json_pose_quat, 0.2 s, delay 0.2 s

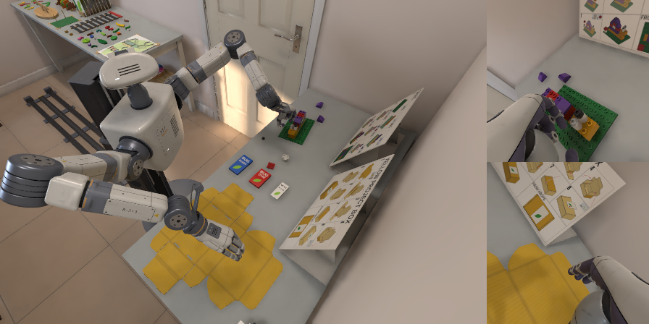R 462 -377 130, 0 0 -100, 100 0 0, 96, tips 15 -12 123, 21 106 124, 4 106 125, -13 107 122, -28 104 102. L 582 256 93, 8 -7 -99, -63 -77 1, 17, tips 17 -24 107, 17 -69 108, 7 -43 70, -10 -40 61, -22 -40 55. Base. Camera 614 -660 930, -16 61 -78, 97 24 -2
{"right": {"position": [0.462, -0.377, 0.130], "rotation": [0.001, -0.706, -0.708, 0.000], "gripper": 0.096, "thumb": [0.015, -0.012, 0.123], "index": [0.021, 0.106, 0.124], "middle": [0.004, 0.106, 0.125], "ring": [-0.013, 0.107, 0.122], "little": [-0.028, 0.104, 0.102]}, "left": {"position": [0.582, 0.256, 0.093], "rotation": [0.022, 0.941, -0.335, 0.048], "gripper": 0.017, "thumb": [0.017, -0.024, 0.107], "index": [0.017, -0.069, 0.108], "middle": [0.007, -0.043, 0.070], "ring": [-0.010, -0.040, 0.061], "little": [-0.022, -0.040, 0.055]}, "base": [0.000, 0.000, 0.000]}

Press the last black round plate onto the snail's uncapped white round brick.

{"right": {"position": [0.463, -0.377, 0.130]}, "left": {"position": [0.502, 0.237, 0.047], "rotation": [0.004, 0.968, -0.250, 0.013], "index": [0.018, -0.069, 0.108], "middle": [0.007, -0.043, 0.074], "ring": [-0.010, -0.040, 0.064], "little": [-0.021, -0.039, 0.059]}}
